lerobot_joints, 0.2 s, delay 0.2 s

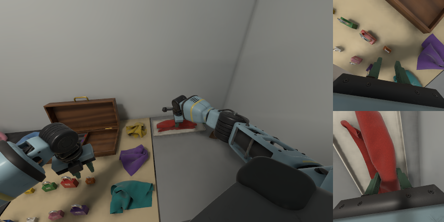R joints 87 34 -68 40 62 -65 -60, 682 -447 851, 30 -13 -95, 87 -38 32, 44. L joints 93 20 -79 84 70 -92 61, 547 87 928, 9 1 -100, 0 -100 -1, 36. Torso joints 465. Base. Head -31 34. Camera 151 -47 1401, 70 -43 -57, -52 -85 0
{"right_j1.pos": 86.6, "right_j2.pos": 33.9, "right_j3.pos": -68.4, "right_j4.pos": 40.2, "right_j5.pos": 62.1, "right_j6.pos": -64.9, "right_j7.pos": -59.7, "right_grip.pos": 40, "left_j1.pos": 93.3, "left_j2.pos": 20.4, "left_j3.pos": -78.7, "left_j4.pos": 83.6, "left_j5.pos": 69.8, "left_j6.pos": -91.8, "left_j7.pos": 61.1, "left_grip.pos": 33, "t1.pos": 465.1, "forward.pos": 0.0, "left.pos": 0.0, "turn_left.pos": 0.0, "pan.pos": -31.4, "tilt.pos": 34.4}

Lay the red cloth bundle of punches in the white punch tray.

{"right_j1.pos": 84.7, "right_j2.pos": 37.4, "right_j3.pos": -68.8, "right_j4.pos": 48.0, "right_j5.pos": 59.8, "right_j6.pos": -63.6, "right_j7.pos": -54.6, "right_grip.pos": 35, "left_j1.pos": 93.3, "left_j2.pos": 20.5, "left_j3.pos": -78.7, "left_j4.pos": 83.6, "left_j5.pos": 69.8, "left_j6.pos": -91.8, "left_j7.pos": 61.1, "left_grip.pos": 33, "t1.pos": 465.2, "forward.pos": 0.0, "left.pos": 0.1, "turn_left.pos": 0.0, "pan.pos": -31.4, "tilt.pos": 34.4}
